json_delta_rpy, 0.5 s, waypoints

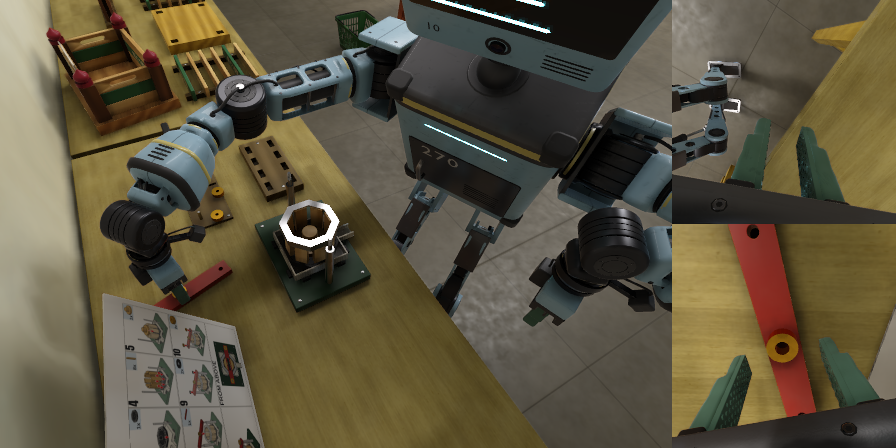R 671 -341 876, -1 1 -100, 18 98 0, 60. L 341 257 982, 0 0 -100, 99 -11 0, 24. Base. Camera 774 129 1566, -50 -35 -79, -60 80 3

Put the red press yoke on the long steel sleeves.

{"right": {"position": {"x": -0.7, "y": -1.8, "z": -40.9}, "rotation": {"roll": -0.4, "pitch": -0.2, "yaw": 0.1}}, "left": {"position": {"x": -0.1, "y": 0.0, "z": 0.0}}}
